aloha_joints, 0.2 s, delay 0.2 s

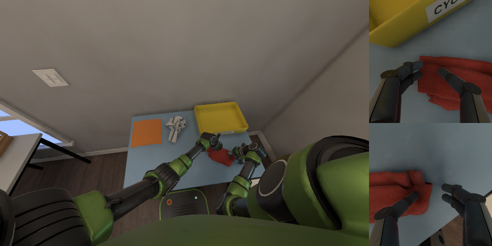R joints 46 -10 101 33 -94 84, 329 -415 813, -7 -9 -99, -63 -77 11, 44, tips 0 -31 145, 12 30 146, -12 30 147. L joints -52 27 53 32 -57 87, 453 -278 821, 36 -9 -93, -56 -82 -13, 30, tips 0 24 146, 12 -23 147, -12 -22 147. Torso joints 711. Base. Head -8 56. Camera 103 -12 1705, 55 -8 -83, -14 -99 0
[-0.901, 0.472, 0.921, 0.551, -0.989, 1.512, 0.23, 0.000, 0.024, 0.146, 0.012, -0.023, 0.147, -0.012, -0.022, 0.147, 0.805, -0.174, 1.756, 0.583, -1.643, 1.473, 0.35, 0.000, -0.031, 0.145, 0.012, 0.030, 0.146, -0.012, 0.030, 0.147, 0.711, 0.000, 0.000, 0.000, -0.138, 0.978]

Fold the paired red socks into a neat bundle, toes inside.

[-0.898, 0.506, 0.794, 0.598, -0.915, 1.436, 0.24, 0.000, 0.024, 0.146, 0.012, -0.023, 0.147, -0.012, -0.022, 0.147, 0.805, -0.173, 1.754, 0.583, -1.643, 1.473, 0.35, 0.000, -0.031, 0.146, 0.012, 0.031, 0.147, -0.012, 0.031, 0.147, 0.711, 0.000, 0.000, 0.000, -0.139, 0.978]
